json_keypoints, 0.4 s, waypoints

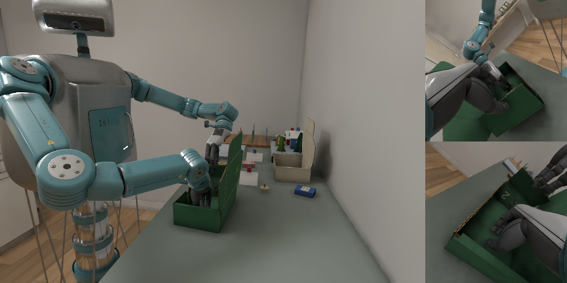R 449 -39 17, 0 -1 -100, 10 99 -1, 19, tips 17 28 124, 21 62 125, 5 64 125. L 461 85 136, -2 -13 -99, 10 99 -13, 45, tips 15 -17 125, 21 -77 126, 4 -77 125. Base. Camera 627 -704 412, -20 95 -23, 98 21 1
{"right": {"points": [449.5, -38.4, 137.2, 447.5, -58.9, 17.4, 451.4, -19.7, 17.1], "thumb": [16.8, 28.4, 124.3], "index": [20.5, 61.6, 124.8], "middle": [4.5, 64.0, 124.6]}, "left": {"points": [462.8, 100.6, 254.9, 463.8, 117.6, 131.7, 457.4, 53.2, 140.1], "thumb": [15.2, -16.5, 124.9], "index": [21.2, -76.9, 125.8], "middle": [3.7, -76.8, 125.2]}, "base": [0.0, 0.0, 0.000]}

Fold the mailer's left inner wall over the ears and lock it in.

{"right": {"points": [448.1, -40.7, 123.6, 445.9, -59.8, 3.6, 449.7, -21.7, 3.5], "thumb": [14.8, 29.3, 124.4], "index": [20.6, 62.6, 125.4], "middle": [4.6, 64.1, 124.5]}, "left": {"points": [457.5, 82.4, 258.4, 462.5, 102.4, 136.2, 456.1, 40.7, 141.7], "thumb": [15.2, -19.5, 123.9], "index": [21.1, -76.8, 125.9]}, "base": [0.0, 0.3, 0.001]}
